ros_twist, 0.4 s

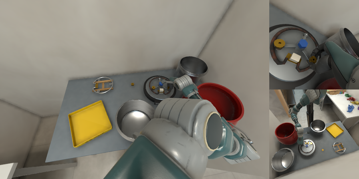R 191 -562 103, -2 0 -100, 56 -83 -1, 19, tips 16 32 124, 23 66 125, 6 67 124, -9 40 60, -21 39 54. Base. Head -48 56. Camera 96 -57 733, 38 -41 -83, -74 -67 0

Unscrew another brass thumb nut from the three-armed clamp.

twist: {linear: {x: 0.000, y: -0.001, z: 0.001}, angular: {x: 0.00, y: -0.01, z: 0.11}}
gripper: {position: 0.004}
thumb: {thumb_x: 0.000, thumb_y: -0.005, thumb_z: 0.000}
index: {index_x: 0.000, index_y: -0.001, index_z: 0.000}
middle: {middle_x: -0.002, middle_y: -0.001, middle_z: -0.001}
ring: {ring_x: -0.002, ring_y: 0.002, ring_z: -0.004}
little: {little_x: -0.002, little_y: 0.003, little_z: -0.007}
cmd_vel: {linear: {x: 0.000, y: 0.000}, angular: {z: 0.000}}
head: {pan: 0.00, tilt: 0.00}
